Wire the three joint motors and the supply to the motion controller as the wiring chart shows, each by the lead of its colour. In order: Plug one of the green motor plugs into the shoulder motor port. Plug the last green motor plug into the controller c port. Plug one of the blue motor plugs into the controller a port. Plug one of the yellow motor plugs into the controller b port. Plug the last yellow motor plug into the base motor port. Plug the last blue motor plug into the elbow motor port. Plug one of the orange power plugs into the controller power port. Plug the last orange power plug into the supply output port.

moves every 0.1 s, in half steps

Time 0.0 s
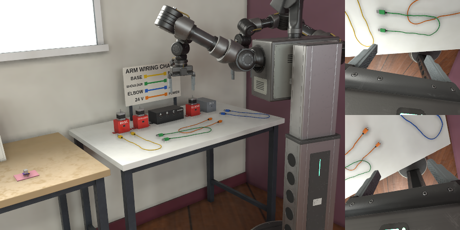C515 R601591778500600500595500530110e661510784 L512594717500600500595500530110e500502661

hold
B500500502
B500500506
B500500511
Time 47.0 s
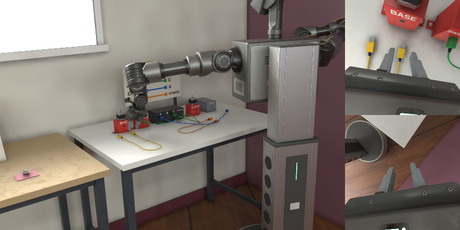C515 R673606783486599502511500599036e741524770 L442648735471588537578500562037e463560652

L500536500
L500534500
L500524500
L500512500
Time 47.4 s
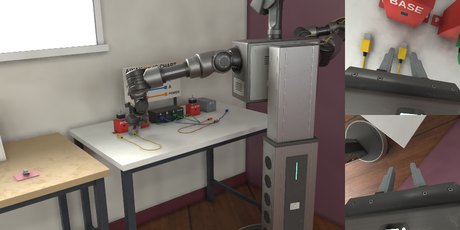C515 R673606783486599502511500599036e741524770 L442654735470588536578500563037e464567652

L500504500
hold
hold
L500500500500500500463
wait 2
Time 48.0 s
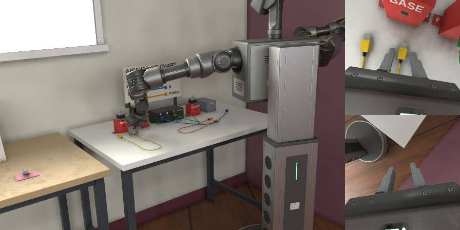C515 R673606783486599502511500599036e741524770 L442654735470588537578500563030e464568652

hold
hold
hold
L500490500
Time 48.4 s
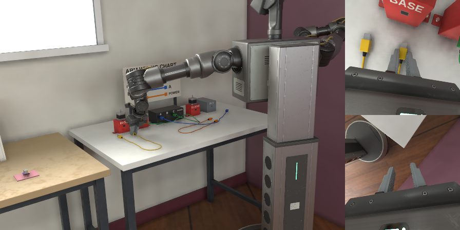C515 R673606783486599502511500599036e741524770 L442654735470588536578500563016e464568652

L500470500
L500456500
L502452499
L502464499
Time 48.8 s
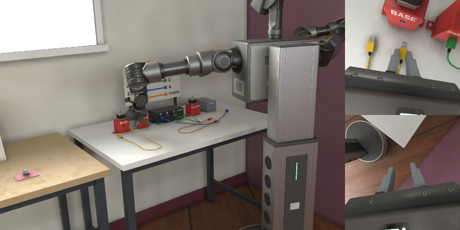C515 R673606783486599502511500599036e741524770 L442645735470588537578500563016e463560652

L500482500
hold
hold
hold
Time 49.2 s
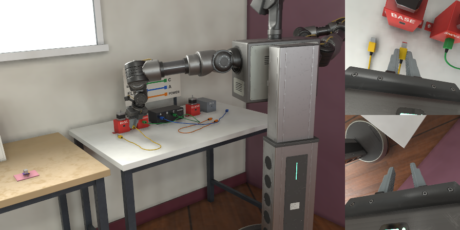C515 R673606783486599502511500599036e741524770 L442644735470588536578500563016e463558652

hold
L512492507
L525484517
L545476533
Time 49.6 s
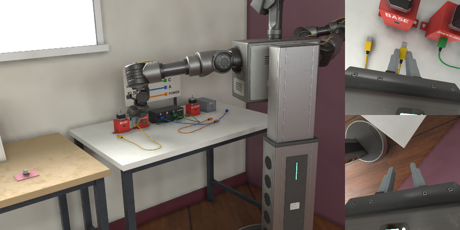C515 R673606783486599502511500599036e741524770 L446642737470588537578500563016e463560652

L563470545499502498500
L578470557
L584474562500502500500e512576585
L584484562e507542591
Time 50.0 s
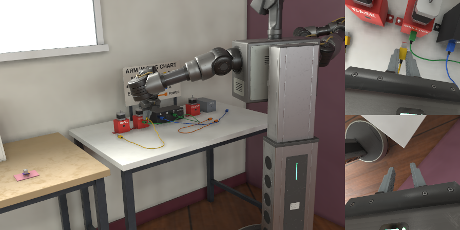C515 R673606783486599502511500599036e741524770 L462636749471588537579500562016e465577663

L581492562500504500500e502500594
L579498558e498472592
L583500558500504500500e501464597
L584500560500506500500e508464600
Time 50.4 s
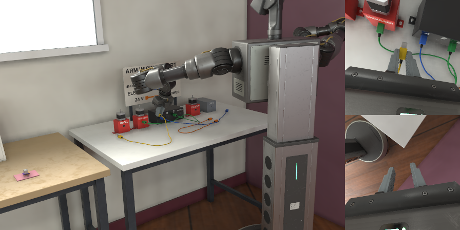C515 R673606783486599502511500599036e741524770 L480636762472588538580500559016e465574684

L588502565500510500500e519474602
L589508566499514498500e528480601
L575516561499512498500e528482587
L556524552500506500500e527488571
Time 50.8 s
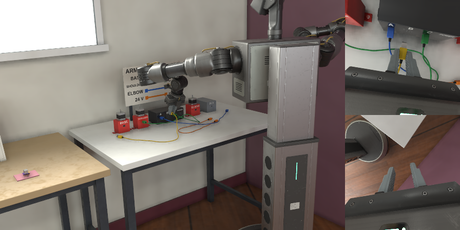C515 R673606783486599502511500599036e741524770 L497638775475588540585500553016e470569705

L525532539500496500500e524494551
L505536526500490500500e515498533
L495528515500492500500e506498517
L494518509500494500500e504498509
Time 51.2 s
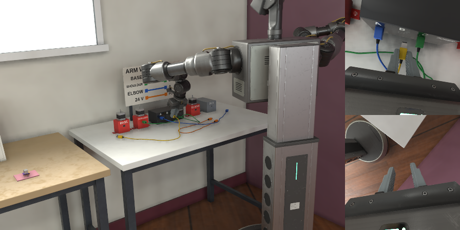C515 R673606783486599502511500599036e741524770 L498645781473588538582500557016e474568713

L497508502e499496503
Le500500500
hold
L500500500
L498500501
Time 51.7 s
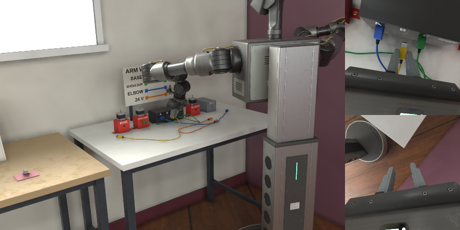C515 R673606783486599502511500599036e741524770 L498646781473588538581500558016e474568714

L496500501
L489500502
L485500503
L481500503
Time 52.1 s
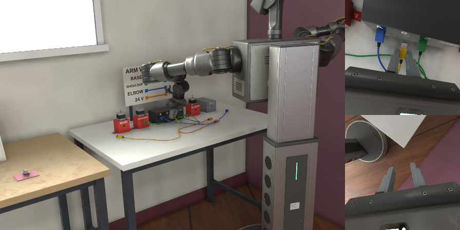C515 R673606783486599502511500599036e741524770 L496646781473589538581500558016e474568713

L484500508
L486500512503500501500
L490500511
L492500510
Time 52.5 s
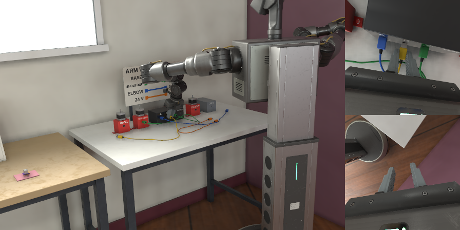C515 R673606783486599502511500599036e741524770 L493646783473588539581500558016e473568712

L495500510
L494500509
L495500508500500500500
hold
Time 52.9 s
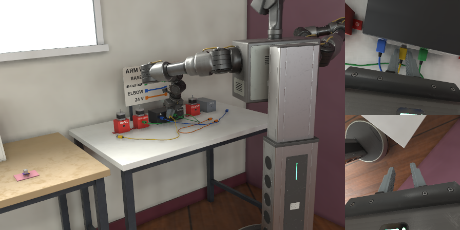C515 R673606783486599502511500599036e741524770 L492646785473588538582500558016e473568712

hold
L492500510
L489500517
L486500519
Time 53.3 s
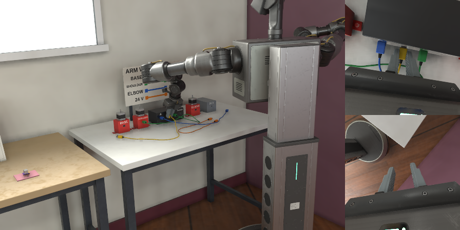C515 R673606783486599502511500599036e741524770 L492646785473589538582500558016e474568713

L485500521
L488500518
L489500517
L495500508
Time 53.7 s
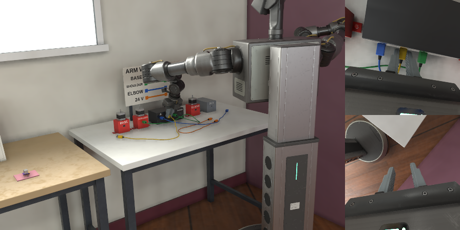C515 R673606783486599502511500599036e741524770 L491646786474589537582500557016e474568713

L502500499
L503500498
hold
hold
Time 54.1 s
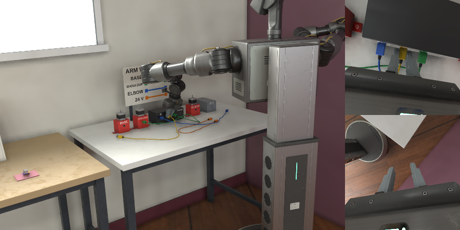C515 R673606783486599502511500599036e741524770 L491646786473588538581500558016e474568713

L502500499
L501500502500500500515
hold
hold
L500500500
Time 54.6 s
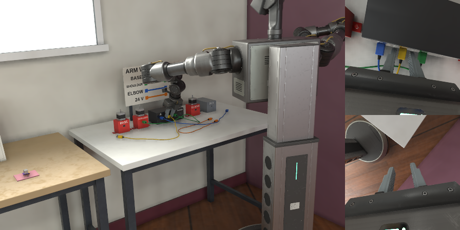C515 R673606783486599502511500599036e741524770 L491646786472588539581500558031e474568713

L499498498
L501488494
L503476491
L501462480499498498500
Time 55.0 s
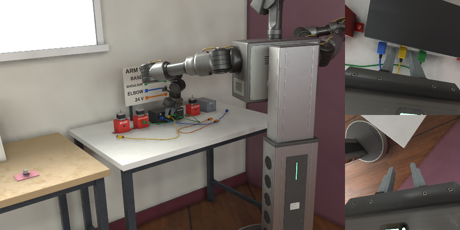C515 R673606783486599502511500599036e741524770 L491643785473588539581500558031e473567712

L494454468499496498500e486470483
L469462453499492498500e477456465
L442476437496488498504e470460443
L423490426496482498500e465472425
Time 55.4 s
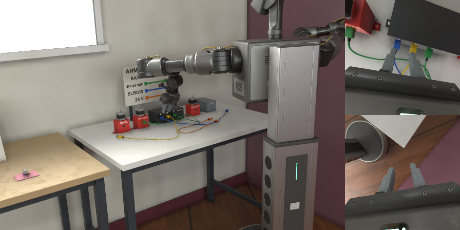C515 R673606783486599501511500599036e741524770 L485636775472589536578500563032e468560704

L413498421495480496505
L409502419495480496500
L413500421498482497500
L411500419496482498500
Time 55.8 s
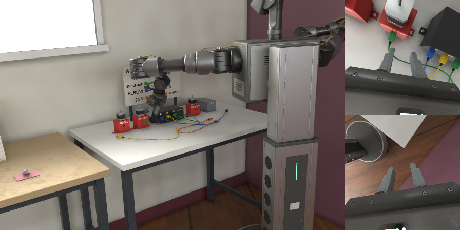C515 R673606783486599502511500599036e741524770 L466636758469591529568499573037e463557685

L411500419495480496500
L413500421497480495500
L411502422498480497500
L413510421498480497500
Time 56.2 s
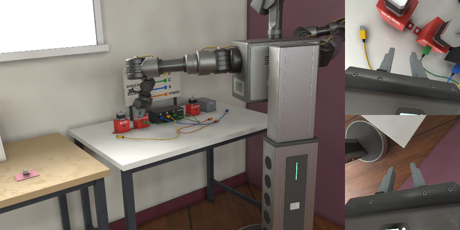C515 R673606783486599502511500599036e741524770 L447636741468592522557500582037e461555668

L416522423497482495500
L422534429497482495500
L432542439498482497500
L452536455499486498500
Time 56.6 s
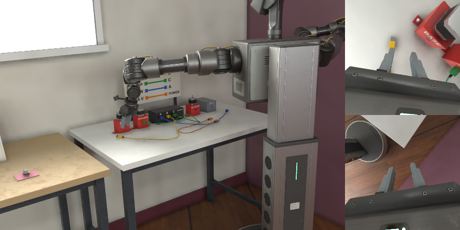C515 R673606783486599502511500599036e741524770 L431643726469594516545500589037e461555659

L470524472499492498500
L487510487
hold
L500500500
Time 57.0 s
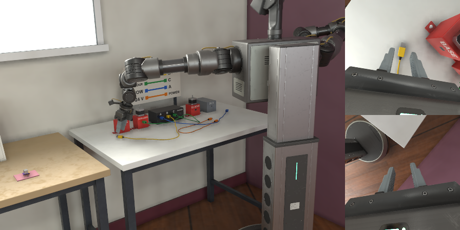C515 R673606783486599502511500599036e741524770 L426646722469594514542500591037e462555658

L500500500
hold
hold
L500510500
L503522501500498500500
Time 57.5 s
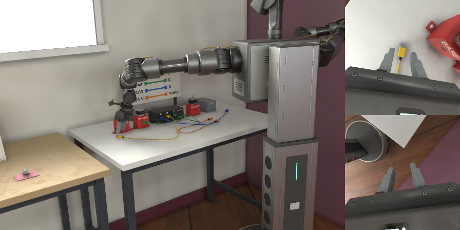C515 R673606783486599502511500599036e741524770 L426647722469594514542500591037e462555658

L503532501
L500534500
L500528500
L500520500
